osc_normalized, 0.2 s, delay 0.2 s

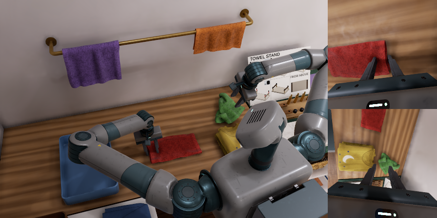R 484 -249 1071, 34 -6 -94, 93 -16 34, 46. L 548 168 816, -2 -10 -99, 18 98 -11, 42. Base. Camera -296 489 2099, 62 -29 -73, -42 -91 0

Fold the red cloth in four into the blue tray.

[0.000, 0.000, 0.000, 0.000, 0.000, 0.000, 0.28, -0.007, -0.015, 0.001, -0.017, 0.004, 0.001, 0.42, 0.000, 0.000, 0.000]
